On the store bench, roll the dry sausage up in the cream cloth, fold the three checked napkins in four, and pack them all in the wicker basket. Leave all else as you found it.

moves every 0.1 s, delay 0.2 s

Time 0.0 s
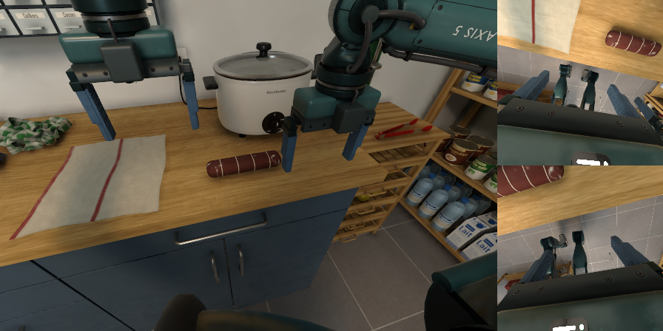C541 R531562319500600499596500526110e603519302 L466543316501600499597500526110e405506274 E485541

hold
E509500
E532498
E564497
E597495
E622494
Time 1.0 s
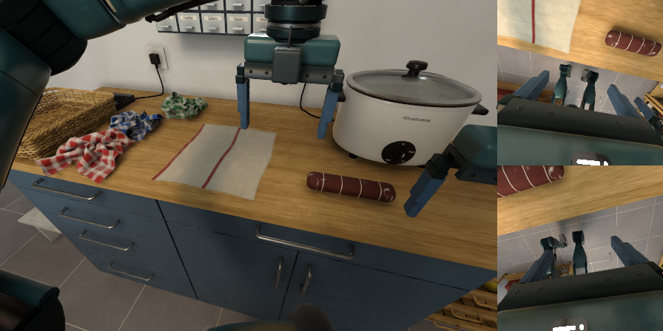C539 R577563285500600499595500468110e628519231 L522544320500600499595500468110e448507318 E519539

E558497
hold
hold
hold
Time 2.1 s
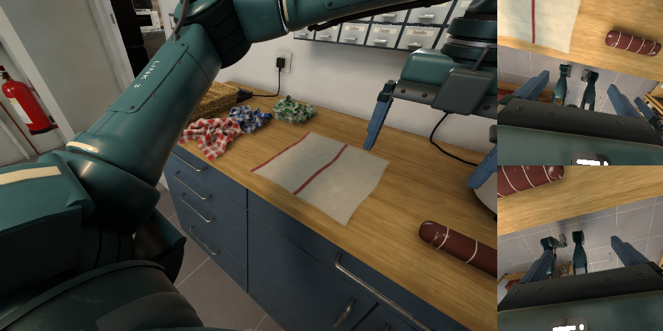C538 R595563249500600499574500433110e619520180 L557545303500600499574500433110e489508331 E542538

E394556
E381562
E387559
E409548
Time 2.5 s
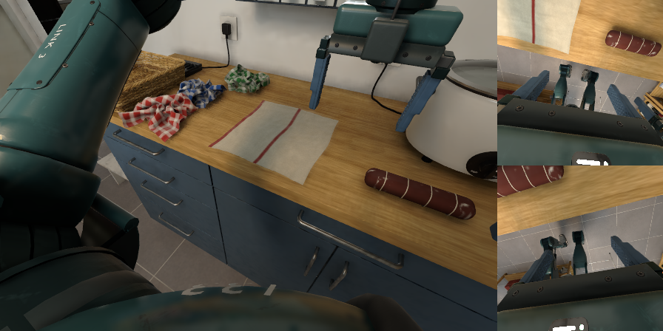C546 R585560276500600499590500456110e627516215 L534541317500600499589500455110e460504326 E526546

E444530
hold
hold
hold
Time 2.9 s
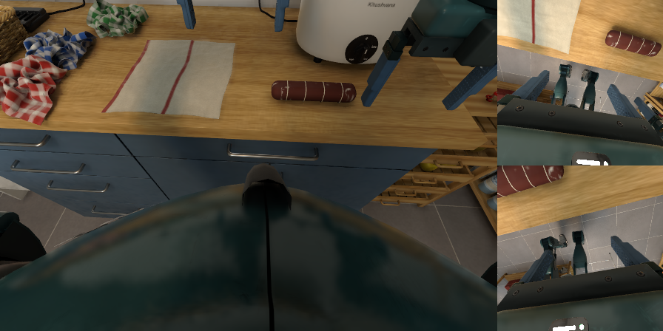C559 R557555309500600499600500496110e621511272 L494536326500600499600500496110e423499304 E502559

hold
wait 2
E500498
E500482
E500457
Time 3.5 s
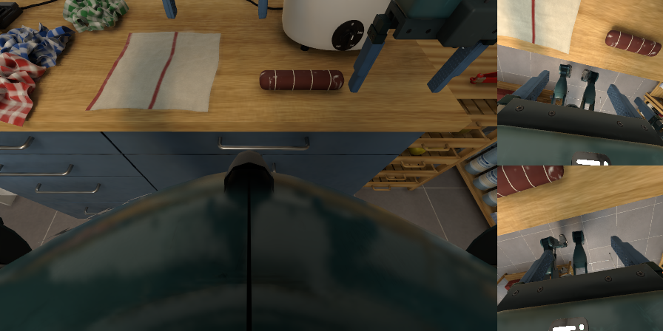C560 R554555311500600499600500500110e619511276 L491536326500600499600500499110e421499302 E500560

E500435
E500432
E500451
hold
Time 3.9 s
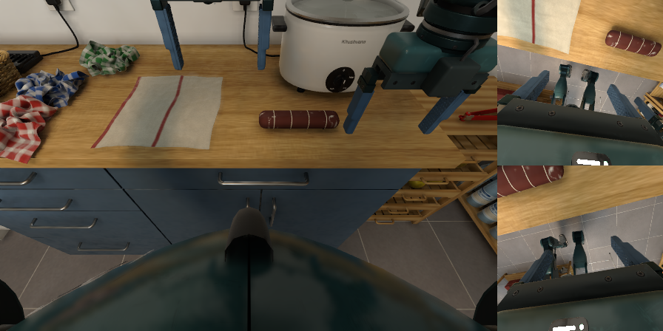C549 R554559309500600499600500500110e619515273 L491540324500600499600500499110e421503299 E500549

hold
hold
hold
hold
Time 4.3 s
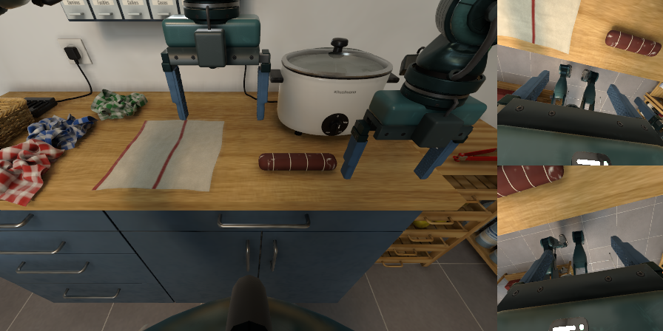C542 R554562307500600499600500500110e619518272 L491543322500600499600500499110e421506297 E500542

hold
R496501506500508500497 L493503497500500500494
R492503513500516500494 L486505493500500500487
R489503516500519500500 L482506492
R490503515500519500500 L483506492500500500493
R491503515500518500500 L484506492
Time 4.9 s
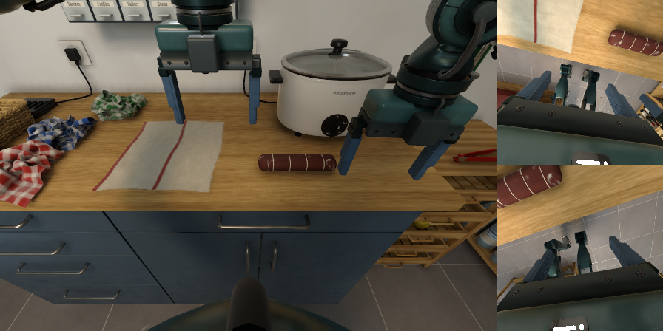C542 R553562310500600499599500488104e617517274 L488544321500600499600500499098e417507297 E500542

R490503515500518500495 L484506492500500500493
R490503515501519500500 L483507492
R490503515501519500497e489494509 L483507492500500500494
R490503515500518501500e488493509 L484506492
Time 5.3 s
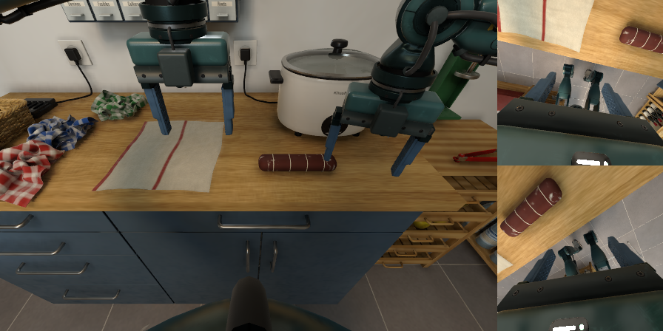C542 R548564317500600499590499457099e612516281 L479547317500600500600500499084e407510293 E500542

R490502515500518501500 L484506492499500500493
R491503515500519500500 L483506493
R491503515500519500495 L483506492500500500494
R490503515500518500500 L484506492
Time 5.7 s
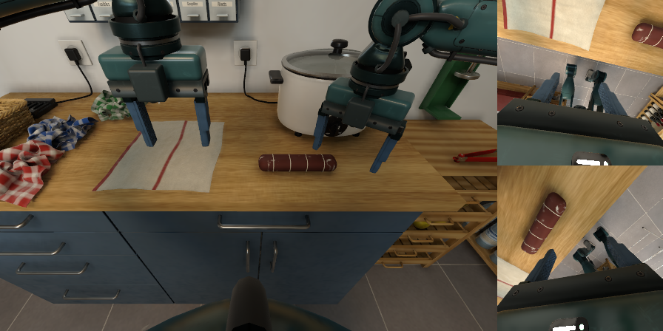C542 R544565323500600499577500436096e608514284 L473550314501600500600499499071e402512291 E500542

R490503515501518500497 L484506492500500501494
R490503515501518500500 L483506493
R490503515500519500497 L483506492500500500493e484504487
R490503515500519500500 L483506492e484504486
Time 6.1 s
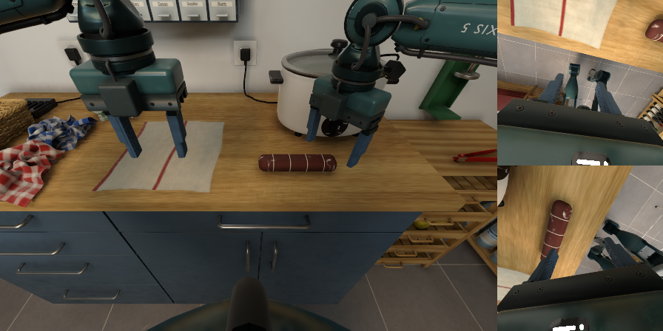C542 R540566330500600499556499417088e602513288 L465552311500600500600500499059e395514287 E500542

R491503515500518500500 L484506492500500500494
R491503515500518500500 L484506492
R490503515501519500495 L484506492499500500494
R491504513501519500500e487497506 L485506493
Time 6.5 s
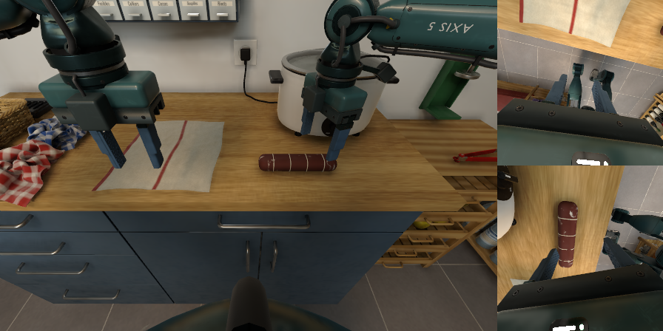C542 R535568337500600499527499404085e594512293 L457555307500600500600500500046e387517280 E500542

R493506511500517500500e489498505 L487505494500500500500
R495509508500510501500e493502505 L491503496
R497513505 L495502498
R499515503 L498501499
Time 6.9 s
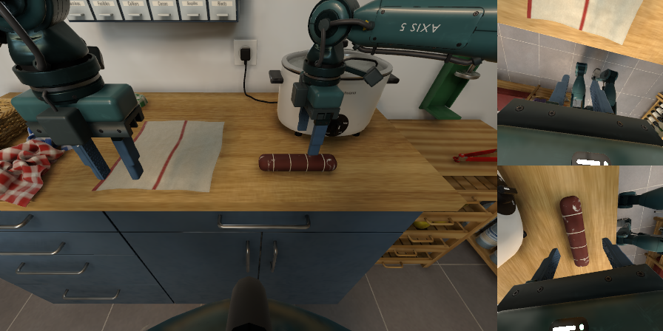C542 R532569342500600500503500400080e590512295 L451557304500600500600500500040e383520276 E500542

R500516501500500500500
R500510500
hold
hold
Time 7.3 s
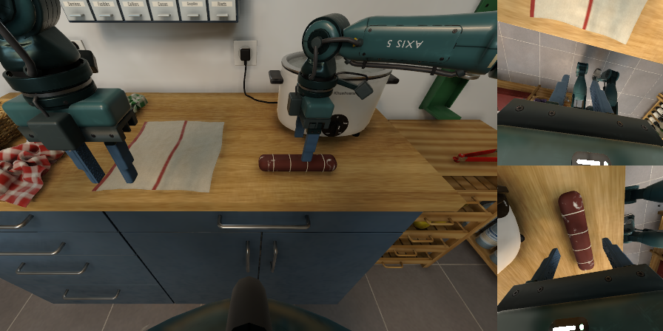C542 R531576344500600500500500400080e589515297 L450558304500600500600500500040e382521275 E500542

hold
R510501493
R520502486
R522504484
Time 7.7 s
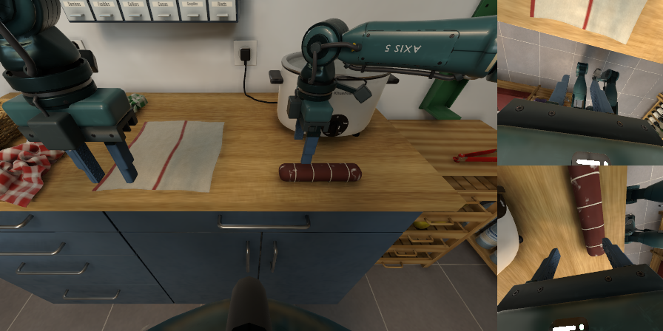C542 R531577344500600500500500400080e590515297 L450558304500600500600500500040e382520275 E500542

R518506487
R513512491
R508517495
R504521498
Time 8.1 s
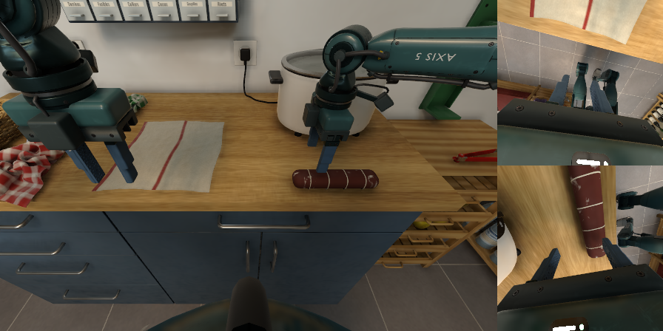C542 R539578338500600500500500400080e599516292 L450558304500600500600500500040e382520275 E500542

R501521500
R500520500500500499500e499504502
hold
R500520500
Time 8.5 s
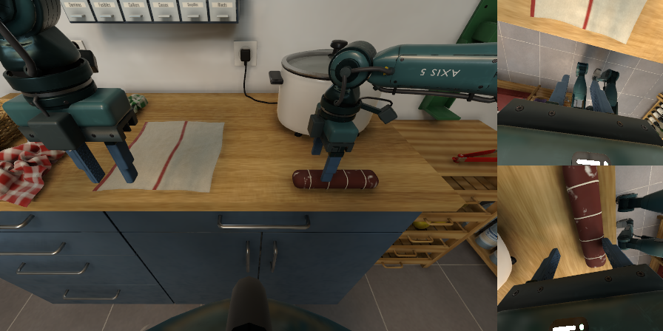C541 R542583337500600500500500400080e601519292 L450558304500600500600500500040e382521276 E500542

hold
R500520500503500500497
hold
R500519500503500500497
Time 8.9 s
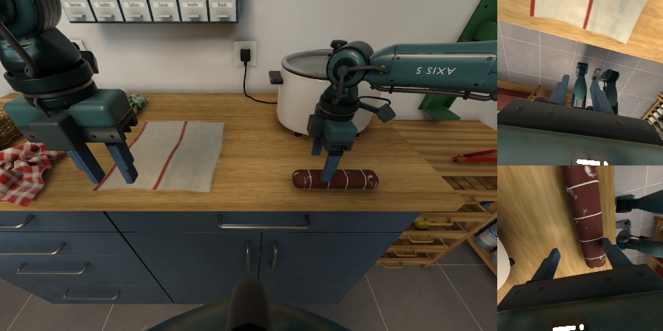C541 R542583337500600497500497400080e600518293 L450558304500600500600500500040e382521276 E500542

R500519501503500500497
hold
R500519503504500500497
hold
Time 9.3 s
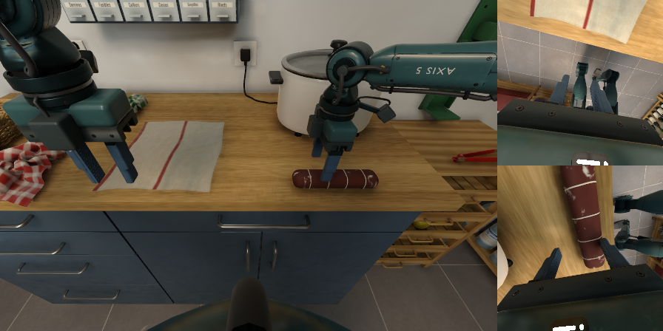C541 R542583336500600496500496400074e600518293 L450558304500600500600500500040e382521276 E500542

R500519504504500500497
hold
R500519505505500500497
hold
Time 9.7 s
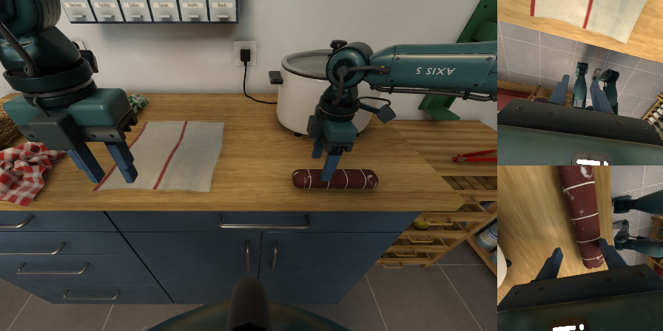C541 R542583336500600496500496400069e600518293 L450558304500600500600500500040e382521276 E500542

R501519506505501500497
hold
R500519507505501500497
hold
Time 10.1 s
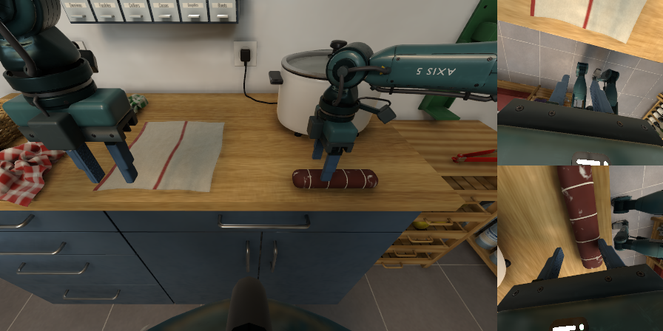C541 R542583336500600496500496400065e600518293 L450558304500600500600500500040e382521276 E500542

R501519507505501500497
hold
R502520503503500500497
hold
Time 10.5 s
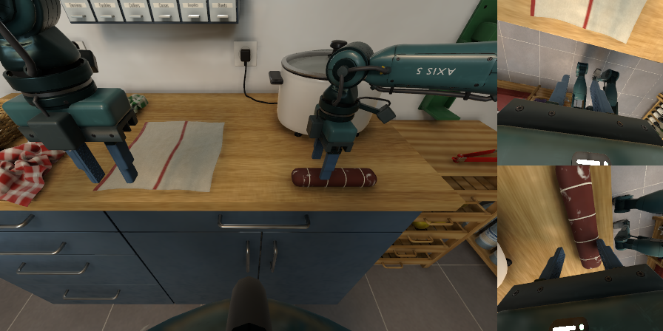C541 R541583336500600497500497400061e600518293 L450558304500600500600500500040e382521276 E500542

R502520504504500500497
hold
R502520505504500500497
hold
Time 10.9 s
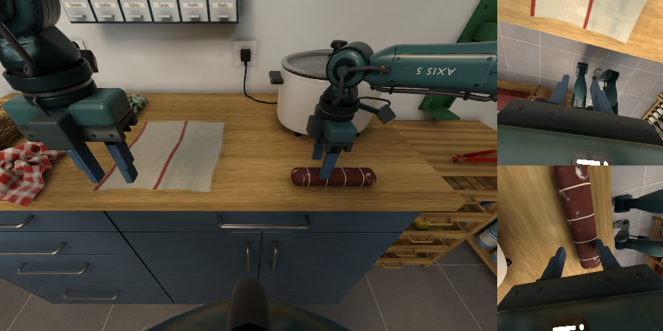C541 R541583336500600497500497400056e600518293 L450558304500600500600500500040e382521276 E500542

R502520505504500500497
hold
R502520506504500500497
hold
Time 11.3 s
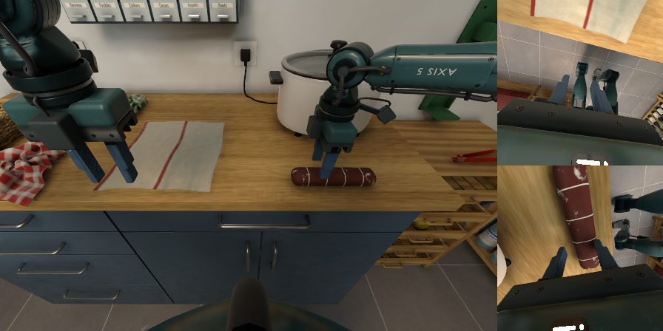C541 R541583336500600497500497400052e600518293 L450558304500600500600500500040e382521276 E500542

R502520507504500500497
hold
R502520508504500500497
hold
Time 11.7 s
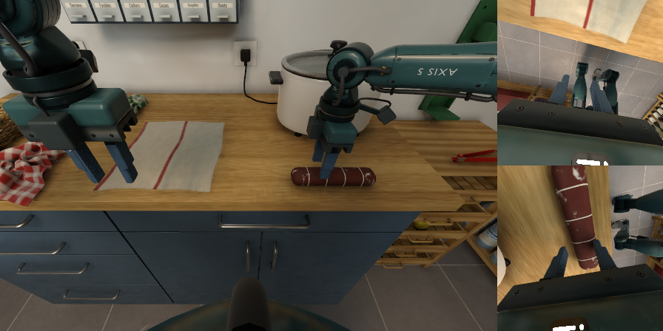C541 R541583335500600496500496400049e600518293 L450558304500600500600500500040e382521276 E500542

R502520502503500500497
hold
R503520503502500500497
hold
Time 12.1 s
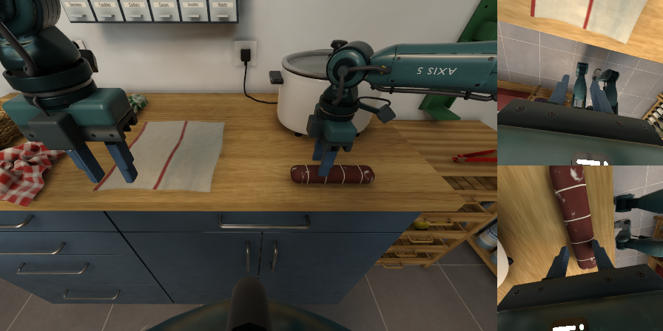C541 R541583336500600498500498400043e600518293 L450558304500600500600500500040e382521276 E500542

R503520504502500500497
hold
R503520505503500499497
hold
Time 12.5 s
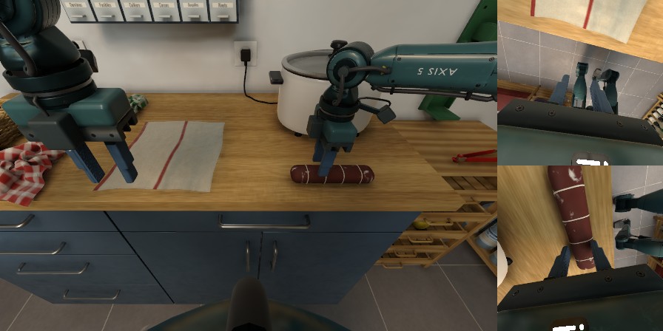C541 R541583336500600497500497400039e600518293 L450558304500600500600500500040e382521276 E500542

R503520505503500500497
hold
hold
hold
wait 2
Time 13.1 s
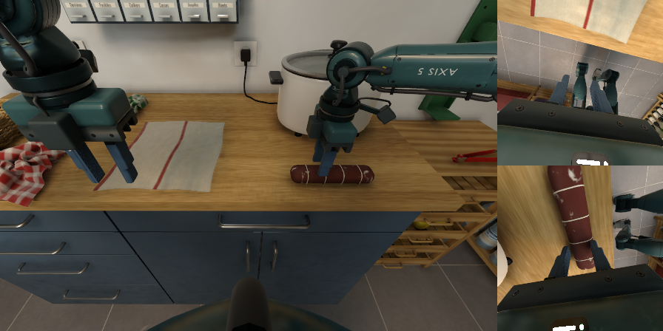C541 R541583336500600498500498400038e600518293 L450558304500600500600500500040e382521276 E500542

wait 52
R503508505502500500510
R503497505502500500532
R506488503
R507482500503500500540
R508487498502500500540
R508496498
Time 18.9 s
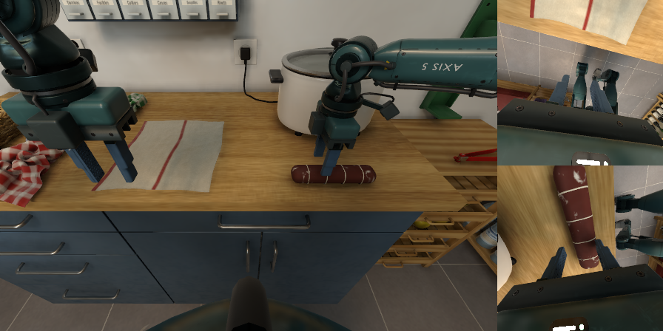C542 R543579336500600499500499400064e602516290 L450557304500600500600500500040e382520275 E500542

hold
hold
R500500500
hold
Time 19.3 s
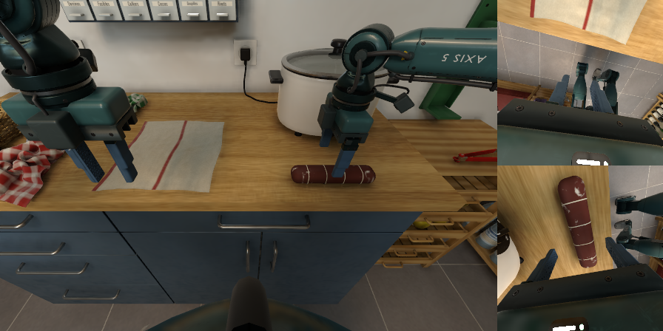C542 R545577335500600500500500400099e603516289 L450557304500600500600500500040e382520275 E500542

hold
hold
R505505498
R510509496
R509511496
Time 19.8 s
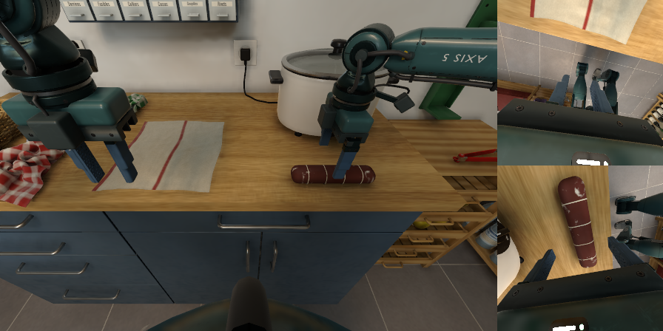C542 R545577335500600500500500400100e603516288 L450558304500600500600500500040e382520275 E500542

R505512498
R502512499
R501512499
Re499499500
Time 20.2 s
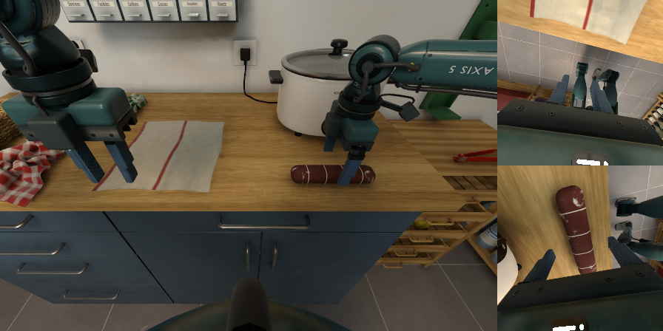C542 R549582334500600500500500400100e607519287 L450558304500600500600500500040e382520275 E500542

R500502500
hold
hold
R500506501500500500497
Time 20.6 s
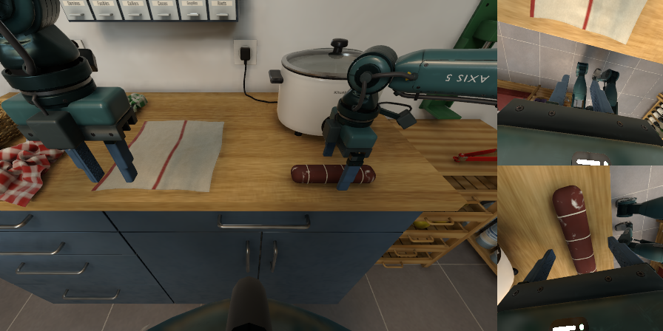C542 R549584334500600500500500400100e606518287 L450557304500600500600500500040e382520275 E500542

R500510501
R500511500500500500497
R500510500
R500506500500500500497
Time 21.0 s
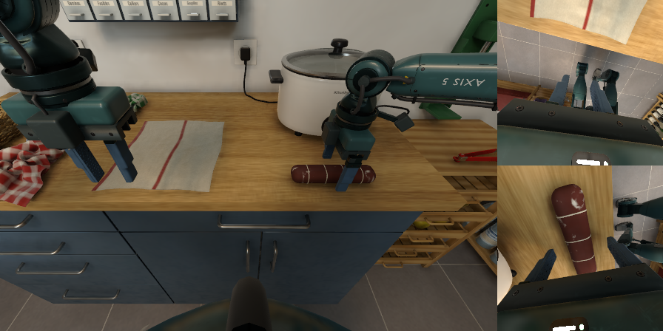C542 R549586334500600500500500400097e606519287 L450557304500600500600500500040e382520275 E500542

R500502500
R500500500500500500497
hold
R500500500500500500497
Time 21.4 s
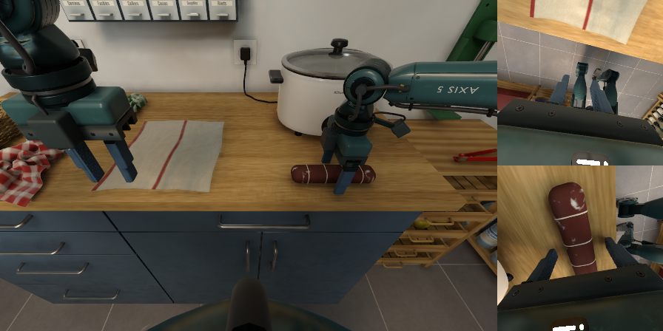C542 R549589334500600500500500400090e606520288 L450557304500600500600500500040e382520275 E500542

hold
R500500500500500500497
hold
R500500500500500500497
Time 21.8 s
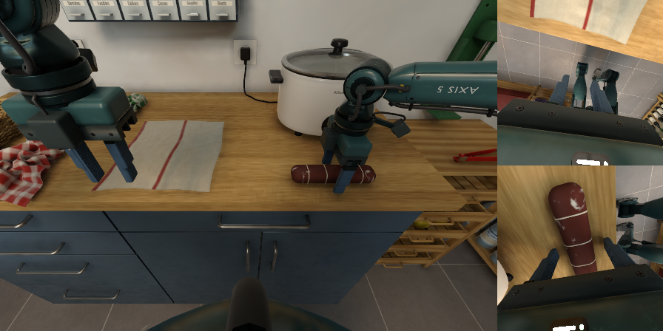C542 R549589334500600500500500400084e606520288 L450557304500600500600500500040e382520275 E500542

hold
R500500500500500500497
hold
R500501500500500500497
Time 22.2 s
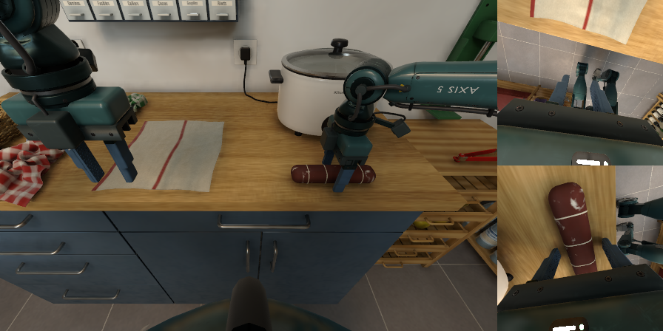C542 R549589334500600500500500400078e606520288 L450557304500600500600500500040e382520275 E500542

hold
R500500500500500500497
hold
R500500500500500500497
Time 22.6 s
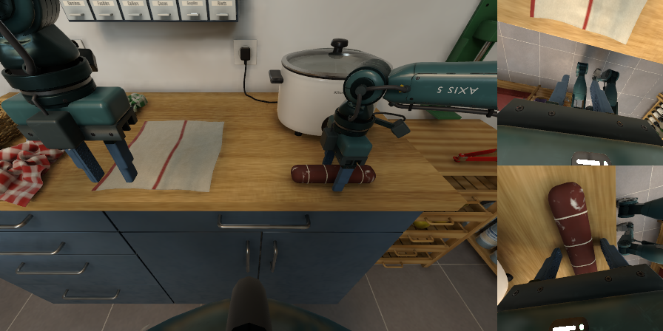C542 R549589334500600500500500400072e606520288 L450557304500600500600500500040e382520275 E500542

hold
R500500500500500500497
hold
R500500500500500500497
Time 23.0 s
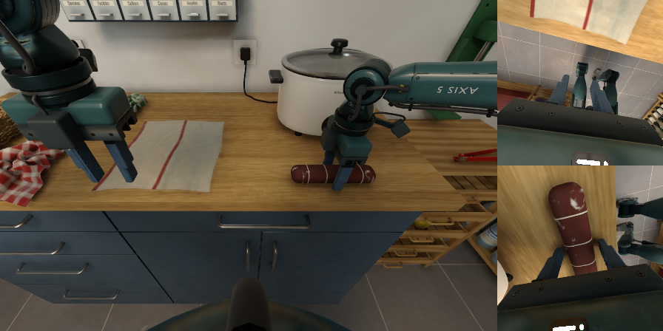C542 R549589334500600500500500400066e606520288 L450557304500600500600500500040e382520275 E500542

hold
R500500500500500500497
hold
R500500500500500500497
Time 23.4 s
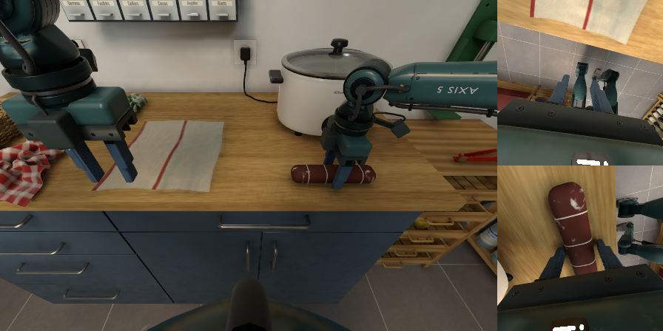C542 R549589334500600500500500400057e606520288 L450557304500600500600500500040e382520275 E500542

hold
R500500500500500500497
hold
R500500500500500500497
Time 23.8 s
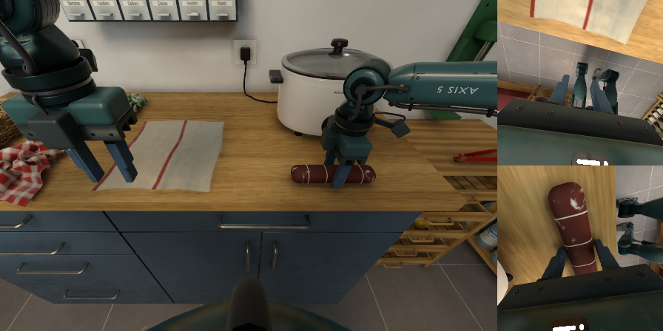C542 R549589334500600500500500400054e606520288 L450557304500600500600500500040e382520275 E500542

hold
R500500500500500500497
hold
R500500500500500500497
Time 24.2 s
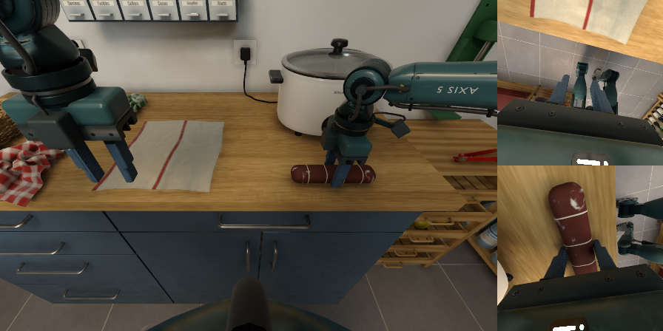C542 R549589334500600500500500400046e606520288 L450557304500600500600500500040e382520275 E500542

hold
R500500500500500500497
R500500500500500500497
R500500500500500500497
R500500500500500500497
R500500500500500500497
R500500500500500500497
R500500500500500500497
R498492500500500500497
R496482500500500500497
R492475500501500500497
R488475499
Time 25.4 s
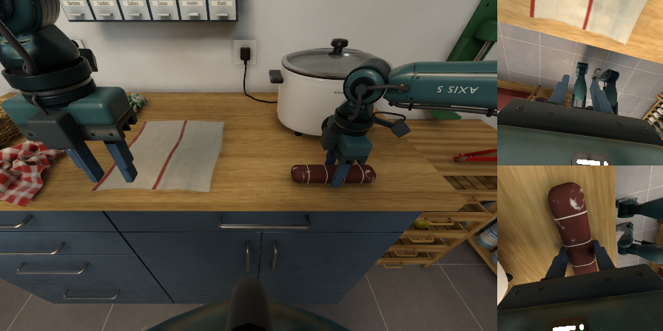C542 R548587334500600500500500400046e606519288 L450557304500600500600500500040e382520275 E500542

R480479500500500500497
R472484500
R465488500e475488513
R460490499
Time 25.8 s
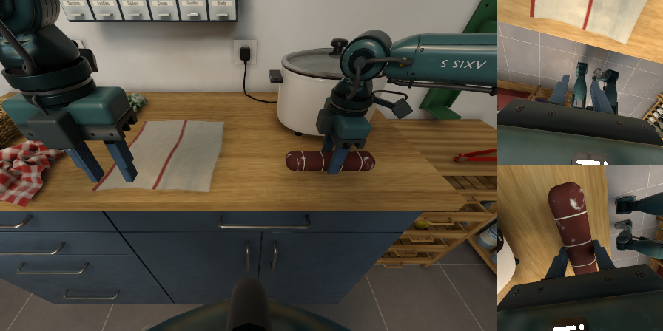C542 R541577334500600500500500400046e600515290 L450557304500600500600500500040e382520275 E500542

R458491499
R458491499
R459491500
R459491499500500500497
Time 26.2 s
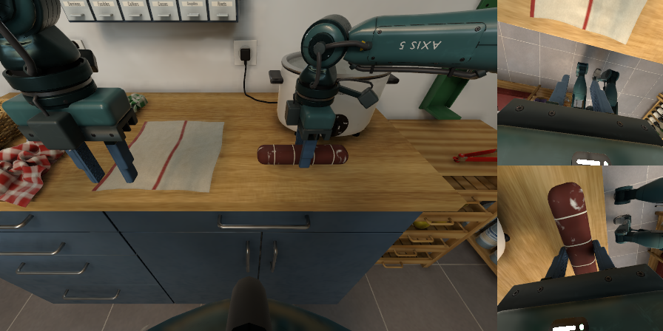C542 R526574334500600500500500400046e590512295 L450558304500600500600500500040e382520275 E500542

R472493499
R489497500
R499499500500500501497
R501499500500500501497
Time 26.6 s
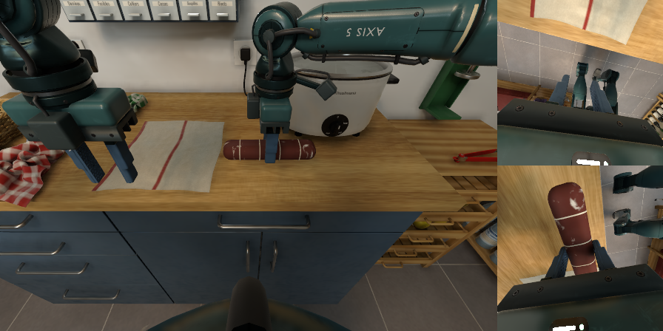C542 R510571334501600500500500400046e577510300 L450558304500600500600500500040e382520275 E500542

R500499500500500500497
R500499500500500500497
R500499500500500500497
R500499500500500500497
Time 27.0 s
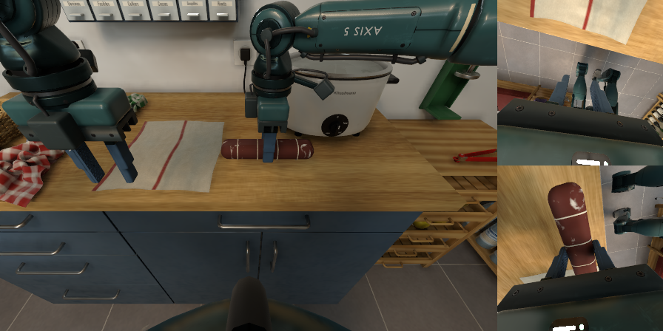C542 R510570334500600500500500400046e577510300 L450558304500600500600500500040e382520275 E500542

R500499500500500500497
R500499500500500500497
R500499500500500500497 B501502500
R500500500500500500497 B503506500
R500500500500500500497 B505511500
R499500500500500500497 B508516500
